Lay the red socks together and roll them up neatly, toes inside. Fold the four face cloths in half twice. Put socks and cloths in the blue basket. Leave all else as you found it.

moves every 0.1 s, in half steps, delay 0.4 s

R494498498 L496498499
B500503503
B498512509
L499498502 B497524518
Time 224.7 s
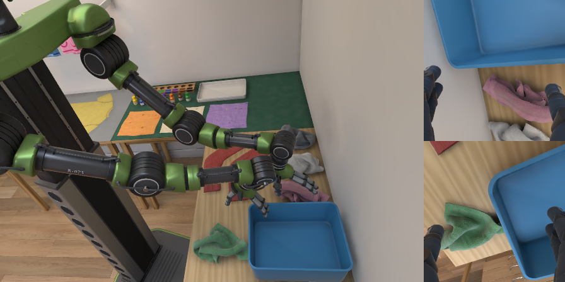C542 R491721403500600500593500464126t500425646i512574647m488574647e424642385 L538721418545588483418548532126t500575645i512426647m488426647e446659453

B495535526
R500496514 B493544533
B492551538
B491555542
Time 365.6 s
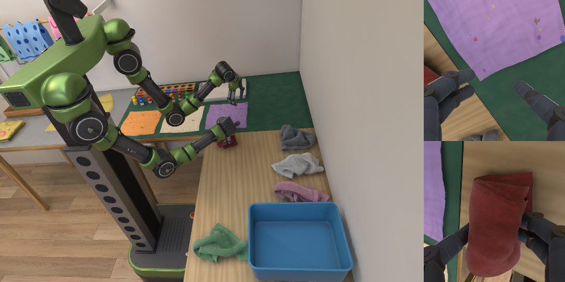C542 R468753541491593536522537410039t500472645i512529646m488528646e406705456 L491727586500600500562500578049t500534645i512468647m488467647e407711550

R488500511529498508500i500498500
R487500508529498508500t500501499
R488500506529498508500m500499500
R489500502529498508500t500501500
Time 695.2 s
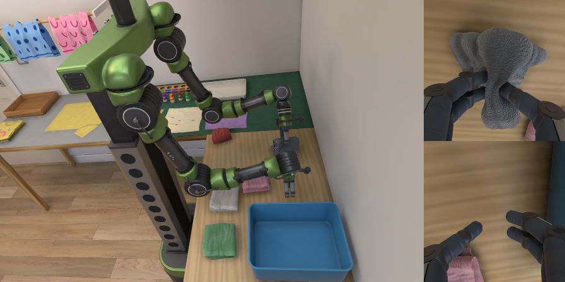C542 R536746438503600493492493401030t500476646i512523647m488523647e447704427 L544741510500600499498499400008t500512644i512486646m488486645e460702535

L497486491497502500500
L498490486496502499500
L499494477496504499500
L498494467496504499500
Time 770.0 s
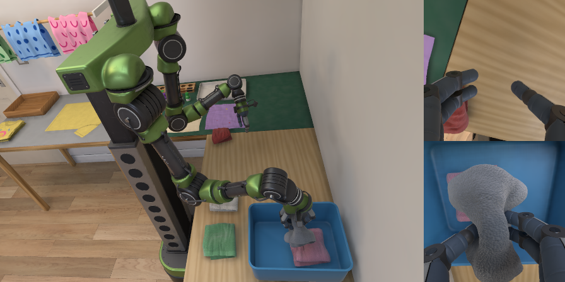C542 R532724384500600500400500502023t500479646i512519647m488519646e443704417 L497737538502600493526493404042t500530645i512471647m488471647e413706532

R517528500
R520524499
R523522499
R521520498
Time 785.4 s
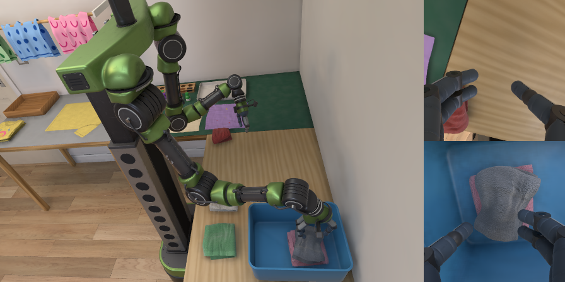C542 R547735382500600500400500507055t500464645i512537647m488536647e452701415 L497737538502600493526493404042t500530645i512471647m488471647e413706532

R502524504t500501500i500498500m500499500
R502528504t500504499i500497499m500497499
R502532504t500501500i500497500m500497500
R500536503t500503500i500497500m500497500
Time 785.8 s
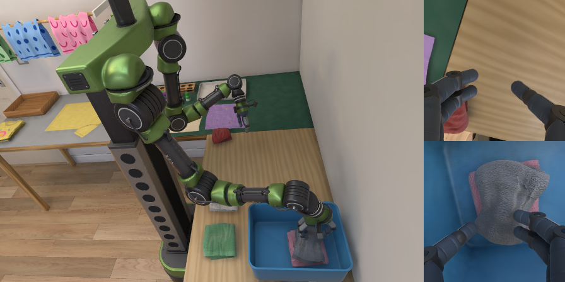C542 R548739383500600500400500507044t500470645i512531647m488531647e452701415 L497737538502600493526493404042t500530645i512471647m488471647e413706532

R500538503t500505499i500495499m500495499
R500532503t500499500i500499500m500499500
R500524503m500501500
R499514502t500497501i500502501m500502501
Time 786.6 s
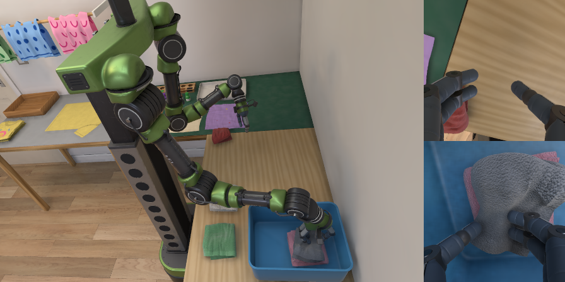C542 R549750384500600500400500507034t500474645i512525646m488525646e452702416 L497737538502600493526493404042t500530645i512471647m488471647e413706532

Rt500507498i500495499m500495499
Rt500509498i500493499m500494499
Rt500507498i500494499m500494499
Rt500505499i500494499m500495499
Rt500504499i500495499m500495499
Rt500504499
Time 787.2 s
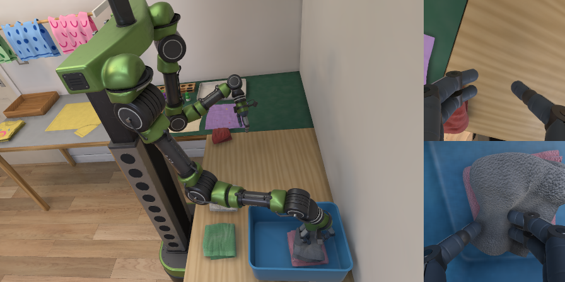C542 R550751384500600500400500507031t500476645i512524646m488524646e452702416 L497737538502600493526493404042t500530645i512471647m488471647e413706532

Ri500496500m500496500
Rm500496500
Rt500503500
Ri500497499m500496499
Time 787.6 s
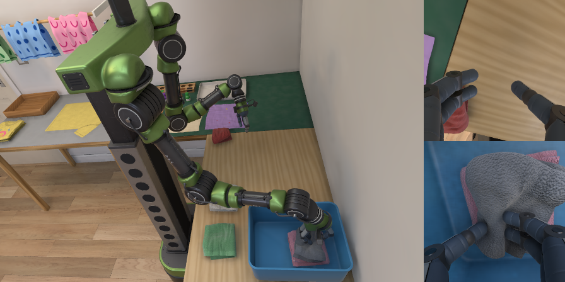C542 R549751384500600500400500507018t500483643i512518645m488519645e452702416 L497737538502600493526493404042t500530645i512471647m488471647e413706532

Rt500503500i500496499m500495499
Rt500503499
hold
Rt500504499i500497500m500495499
hold
hold
Ri500496499
Rm500494499
hold
Rt500504499
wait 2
Ri500496499m500494498
hold
R500488500500500497500
R500472500500500493500
R502462501500500490500
R503462500500500490500t500503499
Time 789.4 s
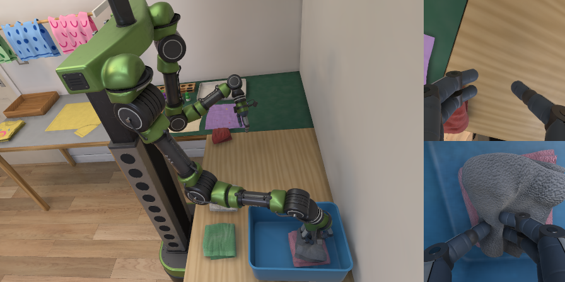C542 R549751384500600500400500507012t500486643i512514645m488517646e452702416 L497737538502600493526493404042t500530645i512471647m488471647e413706532

R504466501500500490500t500503499m500496499
R506474499500500490500
R507484500500500490500i500497499
R511492498498502489500
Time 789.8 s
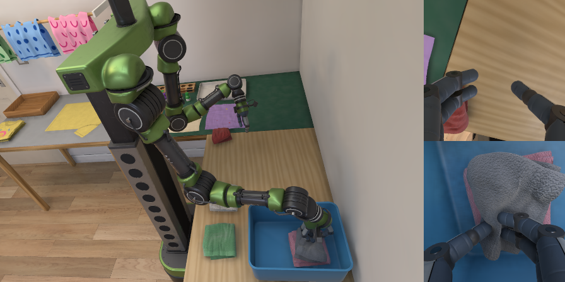C542 R550747384504600500400504507008t500488643i512512645m488514645e450702416 L497737538502600493526493404042t500530645i512471647m488471647e413706532

R513498499499502487500t500503499
R516502499499500487500i500498500m500496499
R517504500499500487500
R518504498498500486500
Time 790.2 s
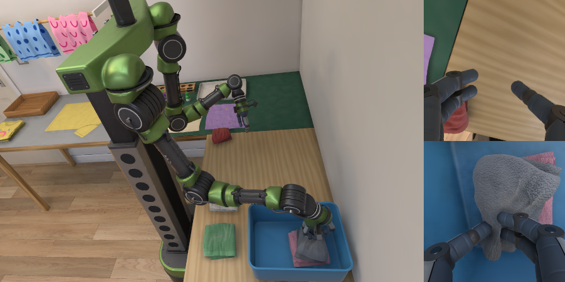C542 R552743384510599499401510508007t500488643i512511645m488513645e449703417 L497737538502600493526493404042t500530645i512471647m488471647e413706532

R517506500498500486500
R513506499498500486500m500497499
R510508500500500490500t500503500
R507510500500500493500t500502500i500499500m500498500
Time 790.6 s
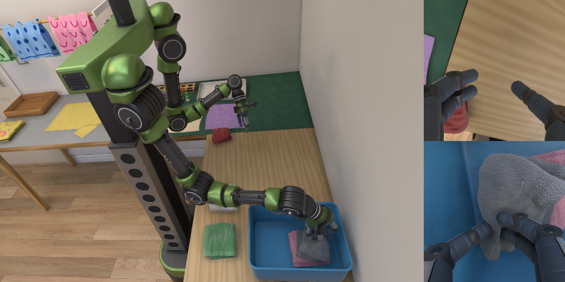C542 R555743384517599499402517508007t500488643i512511645m488512645e448703417 L497737538502600493526493404042t500530645i512471647m488471647e413706532

R504514501
R503516500501500496500t500501500m500499500
R500512500t500500501i500500501
R498506499500500497500t500499501
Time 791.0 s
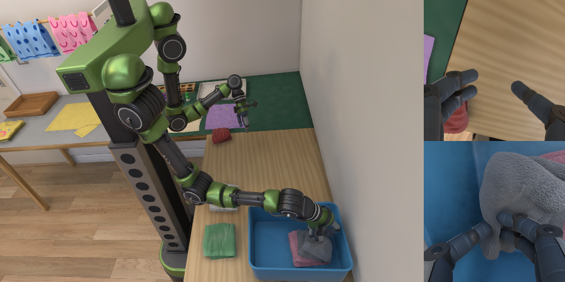C542 R557745383524597498403524508007t500488644i512511645m488512645e447703417 L497737538502600493526493404042t500530645i512471647m488471647e413706532

Ri500501500m500499500
hold
R499498502
Rm500500501
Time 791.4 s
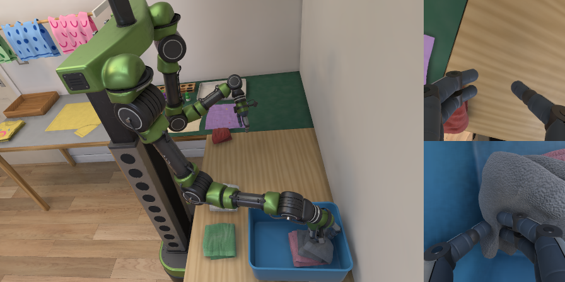C542 R558747383526597498404526508008t500487645i512512646m488513646e447703417 L497737538502600493526493404042t500530645i512471647m488471647e413706532

R494498501i500500501
R489498502
R484500501m500500499
R482500502m500499499
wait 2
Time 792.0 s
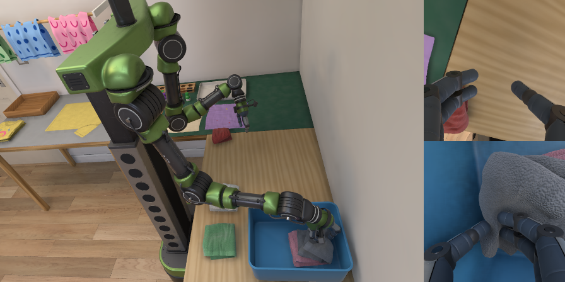C542 R558747383526596498404526508010t500486645i512512646m488513647e446703418 L497737538502600493526493404042t500530645i512471647m488471647e413706532

R497498500
hold
hold
Rt500499500i500501500m500501500
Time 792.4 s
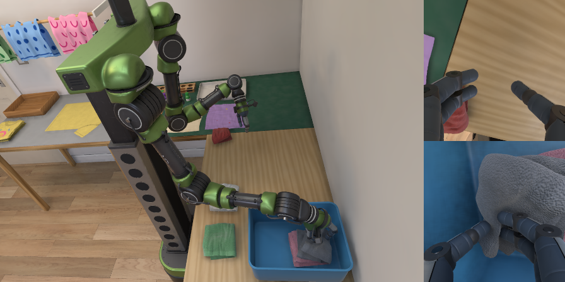C542 R556747384526596498404526508009t500486645i512512647m488513646e444704418 L497737538502600493526493404042t500530645i512471647m488471647e413706532

Rt500494501i500507501m500506501
Rt500486500i500514500m500513500
Rt500484500i500516500m500515500
hold
Ri500507500
Rm500503500
hold
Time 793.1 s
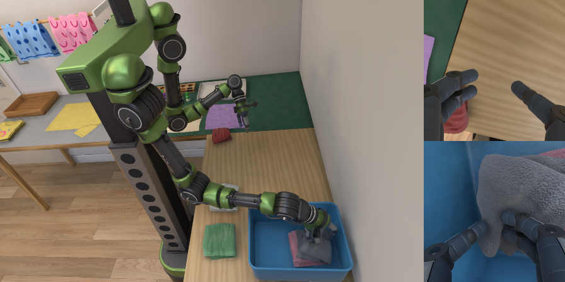C542 R556747384526596498404526508020t500481646i512518647m488518647e444704418 L497737538502600493526493404042t500530645i512471647m488471647e413706532

hold
R497498500
R497496500
hold
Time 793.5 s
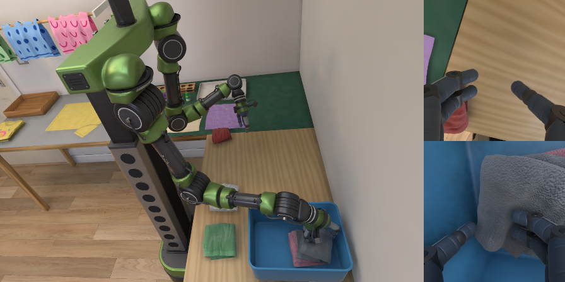C542 R556747384526597498404526508044t500469645i512529647m488530647e444704418 L497737538502600493526493404042t500530645i512471647m488471647e413706532

R496492499i500501500m500501500
R493480500499500504500
R490468498500500507500t500499500i500502500
R487454498501500508500i500501500m500501500
R485450497501500508500t500498500i500503500m500503500
R482450495502500511500t500498500i500502500
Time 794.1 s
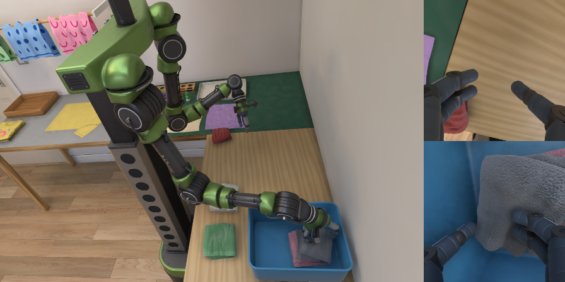C542 R555747383526597498404526508044t500469645i512530647m488530647e444704418 L497737538502600493526493404042t500530645i512471647m488471647e413706532

R480456491501500513500t500497500i500504500m500504500
R476458488501500516500t500497500
R476460486501500516500t500496500i500504500m500503500
R472462481501500516500
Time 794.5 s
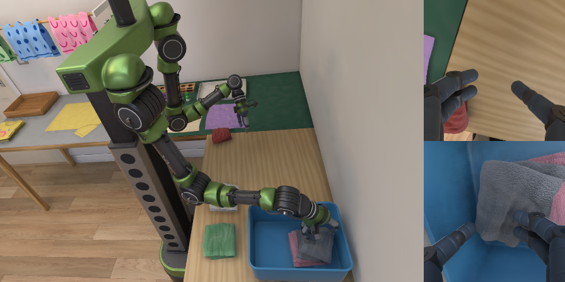C542 R553739383521598498403521508047t500467645i512532647m488532647e445704418 L497737538502600493526493404042t500530645i512471647m488471647e413706532

R469464478500500514500t500496500i500503500m500504500
R467464474501500513500m500503500
R472470478501500513500i500502500
R480480486
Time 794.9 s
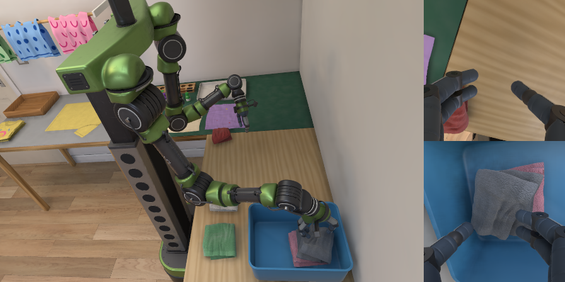C542 R549732381512599499401512508054t500464645i512535647m488535647e448703416 L497737538502600493526493404042t500530645i512471647m488471647e413706532

hold
hold
R497498500
hold
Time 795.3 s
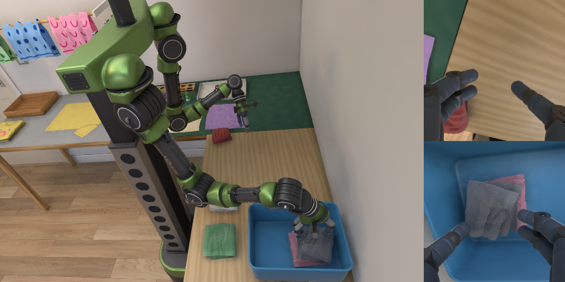C542 R544727377505600499400505508060t500461645i512537647m488538647e450702414 L497737538502600493526493404042t500530645i512471647m488471647e413706532

R501502506t500501500i500499500m500499500
R509514518500498497500t500505500i500496500m500497500
R516526533500496497500i500495500m500495500
R519532540501494496500t500501500i500499500m500499500
R520534541t500503500i500497500m500497500
R518532537501496496500t500502500i500498500
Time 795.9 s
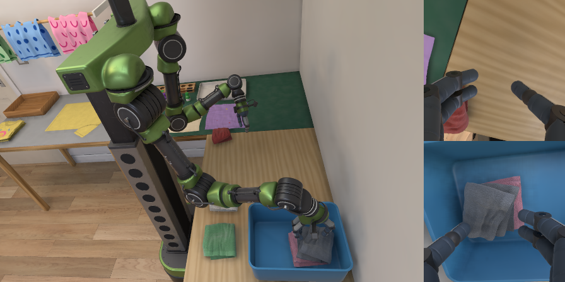C542 R543726376504600499400504508060t500461645i512538647m488538647e451701413 L497737538502600493526493404042t500530645i512471647m488471647e413706532

R518532534501496496500t500505500i500495500m500495500
R515532530499494494500t500505500i500495500m500495500
R513532526t500505500i500495500m500495500
R513530524501496496500t500505500i500495500m500495500
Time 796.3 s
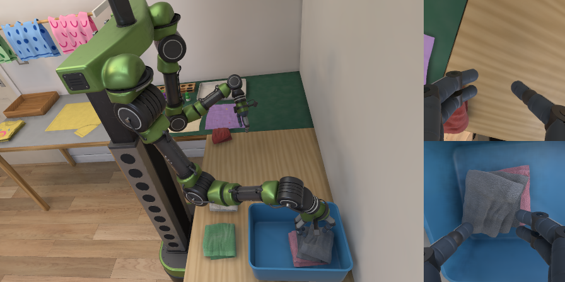C542 R547732382505600500400505505053t500464645i512534647m488535647e450702415 L497737538502600493526493404042t500530645i512471647m488471647e413706532

R511530520501496496500t500505500i500495500m500495500
R509530516501494496500t500505500i500495500m500495500
R506530512t500505500i500495500m500495500
R506530509500498497500t500502500i500498500m500498500
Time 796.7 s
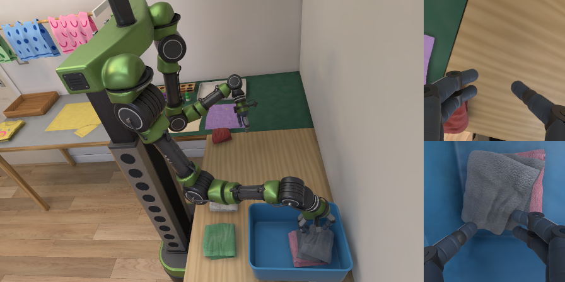C542 R550738388508600500400508502042t500470645i512529647m488530647e449703417 L497737538502600493526493404042t500530645i512471647m488471647e413706532

R504528508t500505499i500496499m500496499
R504528505t500501500i500499500m500499500
R502526504t500504499i500497499m500497499
R503526502t500499500i500499500m500499500
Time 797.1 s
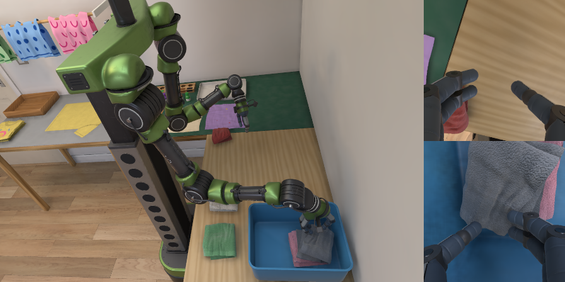C542 R552743391510600500400510500031t500476645i512524647m488524647e448703418 L497737538502600493526493404042t500530645i512471647m488471647e413706532

R500522503
R500514500t500498501i500500501
R499506502i500501501
hold
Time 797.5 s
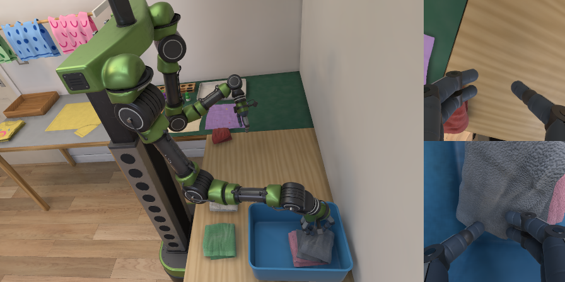C542 R553748392510599500401510499025t500479645i512521646m488521646e448703419 L497737538502600493526493404042t500530645i512471647m488471647e413706532

hold
Rt500501500i500499500
Rt500504499i500497499m500498500
Rt500507498i500494498m500495499
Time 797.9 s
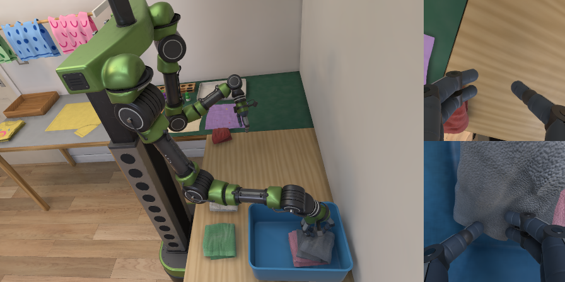C542 R553751392510599500401510499026t500478645i512521647m488521646e448703419 L497737538502600493526493404042t500530645i512471647m488471647e413706532

Rt500509497i500493498m500494498
Ri500494499m500494499
R498500499i500495499
Rt500503500m500497500
Rt500503500i500497500m500497500
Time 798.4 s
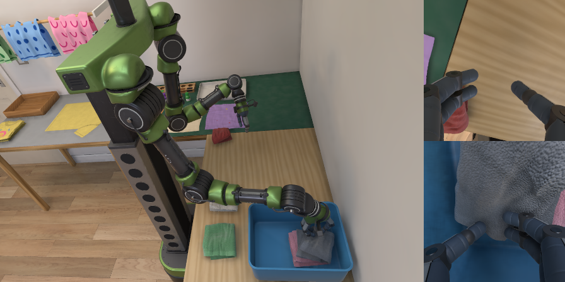C542 R553751392510599500401510499019t500482644i512518646m488519646e448703419 L497737538502600493526493404042t500530645i512471647m488471647e413706532

Ri500497500
Rt500503499i500496499m500497499
Rt500503499i500496499m500497499
Rm500497499
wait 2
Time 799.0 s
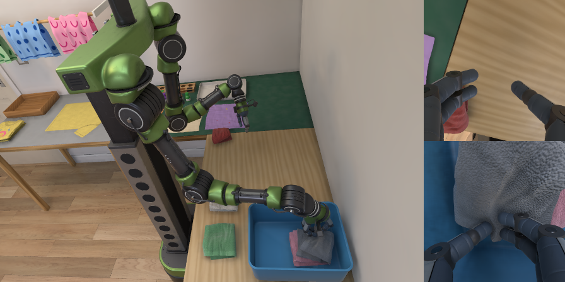C542 R553751392510599500401510499007t500489643i512512645m488513645e448703419 L497737538502600493526493404042t500530645i512471647m488471647e413706532

R499498502t500502500m500498500
R497492500
R497486500i500497500
R494480501t500503499m500497499
R493480500i500496499
R488484499500502500500m500497499
R484490499t500504499
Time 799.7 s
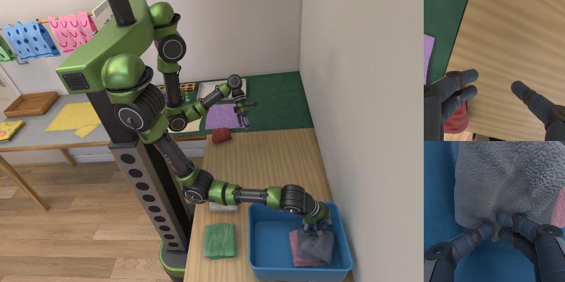C542 R553751392511599500401511499004t500490643i512510645m488511645e448703419 L497737538502600493526493404042t500530645i512471647m488471647e413706532

R480494498500504500500
R473498496500506500500
R467498494500506500500i500496499m500497499
R467498494500506500500
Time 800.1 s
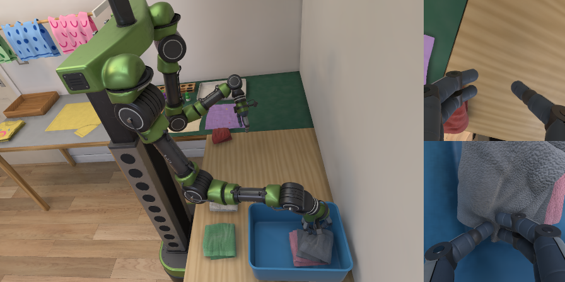C542 R552748392511599500401511500002t500490643i512510645m488510645e447703419 L497737538502600493526493404042t500530645i512471647m488471647e413706532

R478498497
hold
hold
hold
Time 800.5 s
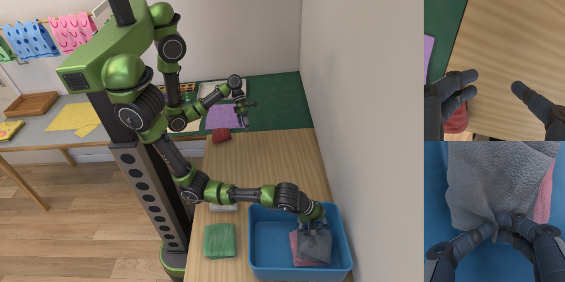C542 R548748391511599500401511503002t500491643i512510645m488510645e444704420 L497737538502600493526493404042t500530645i512471647m488471647e413706532

hold
R497498500
hold
hold
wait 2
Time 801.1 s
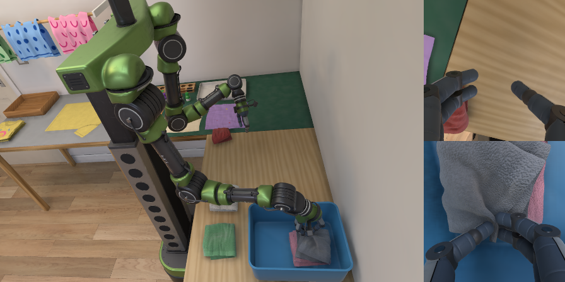C542 R546748391511599499401511504002t500491643i512510646m488510645e442705420 L497737538502600493526493404042t500530645i512471647m488471647e413706532

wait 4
R492500501
R483500500500502503500
R477502498500504503500
R474504499499504504500
R474504499499504504500
R476502500499504504500
hold
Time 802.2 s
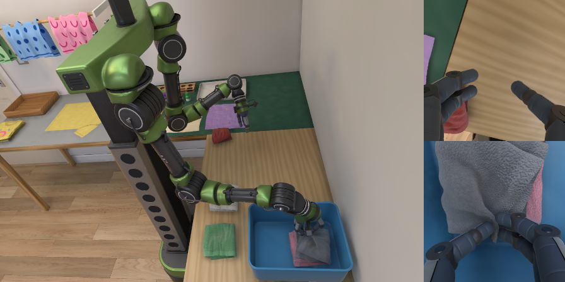C542 R545748391510599499401510505002t500491643i512510646m488510645e441705421 L497737538502600493526493404042t500530645i512471647m488471647e413706532

hold
R496500499
hold
hold
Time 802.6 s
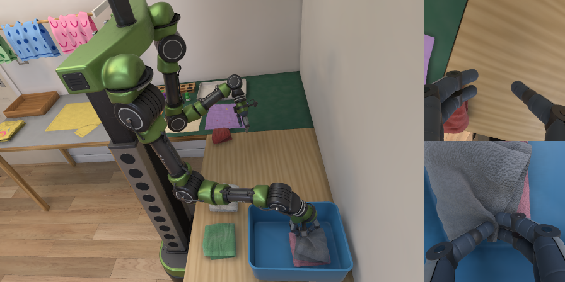C542 R541748391508600499401508507002t500491643i512510646m488510645e438706421 L497737538502600493526493404042t500530645i512471647m488471647e413706532

hold
R497498500t500500499i500500499m500501500
Rt500489502i500510501m500510502
R494498501t500481502i500518501m500517502
R494496501t500481502i500518501m500517501
R494496501t500484500
Rt500494500
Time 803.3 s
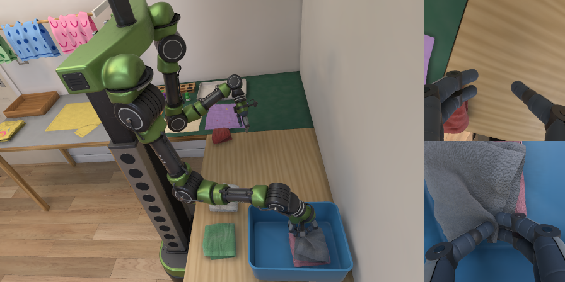C542 R540749390507600499401507508003t500490643i512510645m488511645e438706422 L497737538502600493526493404042t500530645i512471647m488471647e413706532

R496494499
R496484499
R494472498i500501500m500501500
R495460497
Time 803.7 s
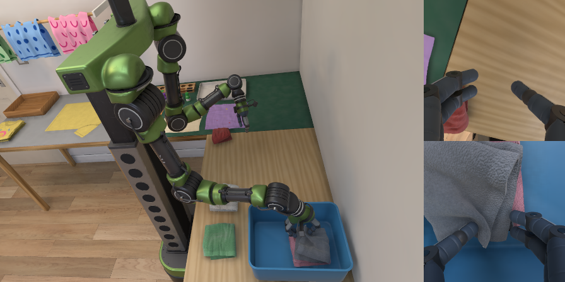C542 R539748391507600499401507508042t500469645i512528647m488528646e437706422 L497737538502600493526493404042t500530645i512471647m488471647e413706532

R495452494t500498500i500503500m500503500
R497452491502500501500
R498454486t500496500i500504500m500504500
R498456479500500503500
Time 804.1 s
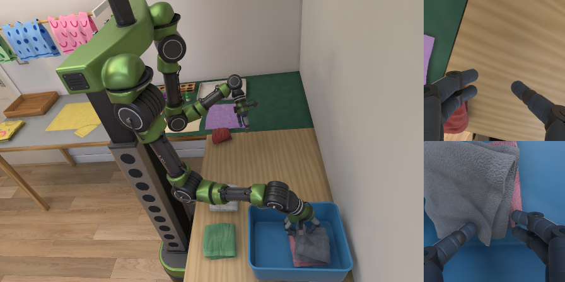C542 R538745390507600499401507508043t500469645i512529646m488529646e437706422 L497737538502600493526493404042t500530645i512471647m488471647e413706532

R498458472t500496500i500504500m500504500
R498458464500500503500
R499460460500500503500t500496500i500504500m500504500
R500458454500500503500
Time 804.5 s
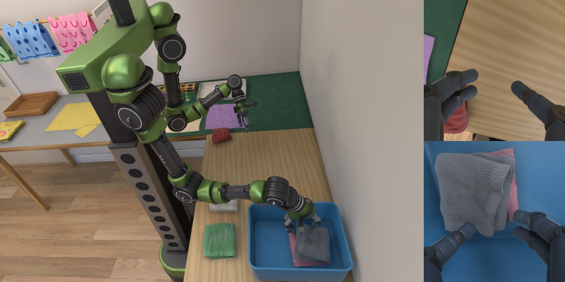C542 R538737388507600499401507508049t500466645i512533646m488532646e439705421 L497737538502600493526493404042t500530645i512471647m488471647e413706532

R502462452500500503500
R500474466
R498486482499500502500
hold
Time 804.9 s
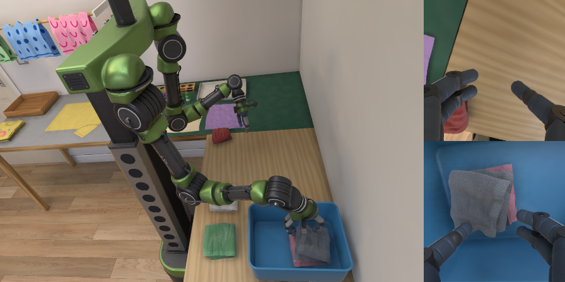C542 R538730382505600500400505508057t500462645i512536646m488536646e443704418 L497737538502600493526493404042t500530645i512471647m488471647e413706532

hold
hold
hold
hold
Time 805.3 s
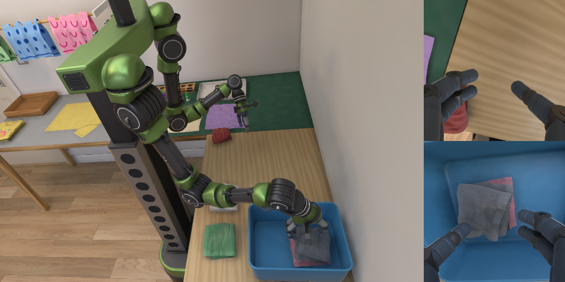C542 R538726376504600500400504508059t500461645i512537646m488537646e447703415 L497737538502600493526493404042t500530645i512471647m488471647e413706532

R499500502
R498500503
hold
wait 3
R499490502e501490498 L497490500e500490500
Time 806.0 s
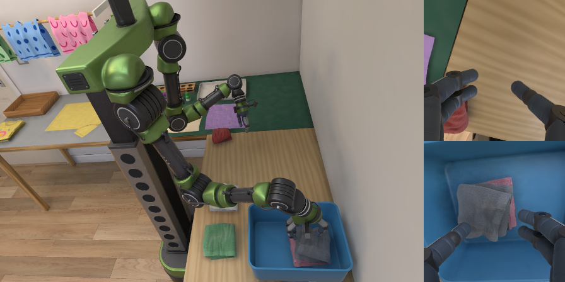C542 R538726377504600499400504508059t500461645i512537646m488537646e447703415 L497737538502600493526493404042t500530645i512471647m488471647e413706532

R499476502e501474498 L497476500e500476500
R500456500e503458500 L497458500e502460501
R497442500e504450498 L499444502e503452502
R497436500e504446498 L499438502e506450502
R497438500e504446498 L499438502e504450501
R497446500e503448500 L497446500e502448501
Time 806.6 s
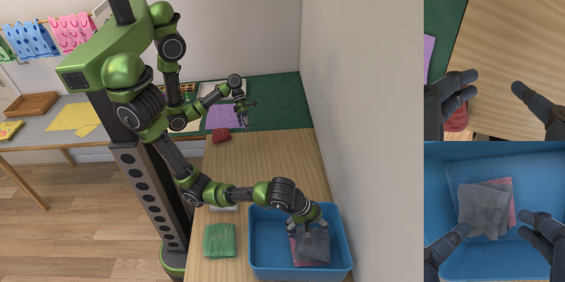C542 R538725377504600499400504508059t500461645i512537646m488537646e447701415 L497735538502600493526493404042t500530645i512471647m488471647e413704532

R497446500e501448498 L497448500e502448501
R497448500e501448498 L497450500e500448500
R499450502e500448500 L497450500e500448500
R499460502e499448502 L497460500e498448499
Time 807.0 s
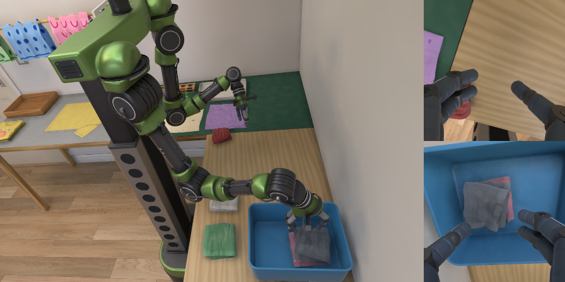C542 R538715377504600499400504508059t500461645i512537646m488537646e447693414 L497725538502600493526493404042t500530645i512471647m488471647e413696532

R499474502e497464500 L497476500e497462500
R497488500
hold
hold
